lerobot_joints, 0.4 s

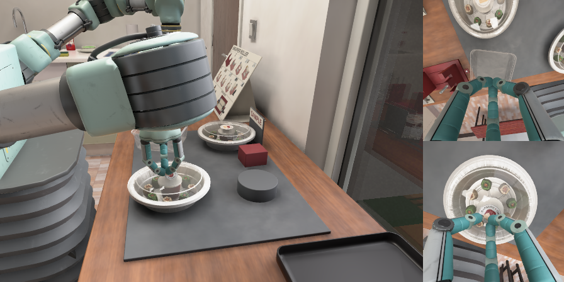R joints 106 25 -98 120 -110 98 -17, 400 -66 85, 3 1 -100, -16 -99 -1, 16, tips 0 -31 144, 9 -8 144, -4 -4 144. L joints 127 42 -113 99 -98 109 -64, 478 242 206, 0 0 -100, 17 -99 0, 0, tips 0 6 146, 7 -5 147, -7 -5 147. Torso joints 294. Base. Camera 331 -656 425, 27 87 -41, 96 -29 2
{"right_j1.pos": 105.6, "right_j2.pos": 25.4, "right_j3.pos": -98.3, "right_j4.pos": 120.0, "right_j5.pos": -110.3, "right_j6.pos": 97.5, "right_j7.pos": -17.2, "right_grip.pos": 11, "right_thumb_x.pos": 0.0, "right_thumb_y.pos": -30.8, "right_thumb_z.pos": 143.9, "right_index_x.pos": 8.7, "right_index_y.pos": -7.5, "right_index_z.pos": 143.8, "right_middle_x.pos": -3.8, "right_middle_y.pos": -4.3, "right_middle_z.pos": 144.3, "left_j1.pos": 127.1, "left_j2.pos": 42.1, "left_j3.pos": -112.9, "left_j4.pos": 98.9, "left_j5.pos": -98.0, "left_j6.pos": 108.6, "left_j7.pos": -63.7, "left_grip.pos": 0, "left_thumb_x.pos": 0.0, "left_thumb_y.pos": 5.9, "left_thumb_z.pos": 146.3, "left_index_x.pos": 7.0, "left_index_y.pos": -4.9, "left_index_z.pos": 146.5, "left_middle_x.pos": -6.7, "left_middle_y.pos": -5.1, "left_middle_z.pos": 146.9, "t1.pos": 293.9, "forward.pos": 0.0, "left.pos": 0.0, "turn_left.pos": 0.0}

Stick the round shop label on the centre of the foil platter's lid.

{"right_j1.pos": 105.3, "right_j2.pos": 25.4, "right_j3.pos": -98.6, "right_j4.pos": 119.6, "right_j5.pos": -110.6, "right_j6.pos": 97.3, "right_j7.pos": -17.5, "right_grip.pos": 10, "right_thumb_x.pos": 0.0, "right_thumb_y.pos": -35.3, "right_thumb_z.pos": 145.1, "right_index_x.pos": 1.6, "right_index_y.pos": -3.6, "right_index_z.pos": 142.3, "right_middle_x.pos": 4.6, "right_middle_y.pos": -3.8, "right_middle_z.pos": 140.2, "left_j1.pos": 127.1, "left_j2.pos": 42.0, "left_j3.pos": -112.9, "left_j4.pos": 98.9, "left_j5.pos": -98.0, "left_j6.pos": 108.6, "left_j7.pos": -63.7, "left_grip.pos": 0, "left_thumb_x.pos": 0.0, "left_thumb_y.pos": 2.6, "left_thumb_z.pos": 144.5, "left_index_x.pos": 3.0, "left_index_y.pos": -2.3, "left_index_z.pos": 144.2, "left_middle_x.pos": -2.7, "left_middle_y.pos": -3.0, "left_middle_z.pos": 144.8, "t1.pos": 293.8, "forward.pos": -0.1, "left.pos": 0.0, "turn_left.pos": 0.0}
